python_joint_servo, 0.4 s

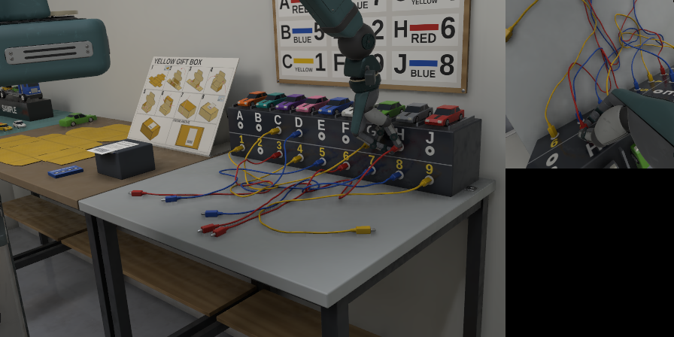R joints -2 75 63 28 -130, 728 -10 101, 58 -44 -68, -38 60 -71, 0, tips 15 37 124, 16 57 126, 7 45 63. Torso joints 809. Base. Camera -28 -909 407, 41 87 -28, 89 -44 -7
arm.servo_j([-0.039, 1.305, 1.104, 0.492, -2.263])
arm.gripper.move(0.000)
arm.move_thumb(0.015, 0.037, 0.124)
arm.move_index(0.016, 0.057, 0.126)
arm.move_middle(0.007, 0.045, 0.063)
torso.move(0.809)
base.move(0.000, 0.000, 0.000)

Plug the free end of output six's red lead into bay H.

arm.servo_j([-0.043, 1.284, 1.138, 0.481, -2.264])
arm.gripper.move(0.008)
arm.move_thumb(0.015, 0.029, 0.124)
arm.move_index(0.015, 0.065, 0.126)
arm.move_middle(0.007, 0.045, 0.064)
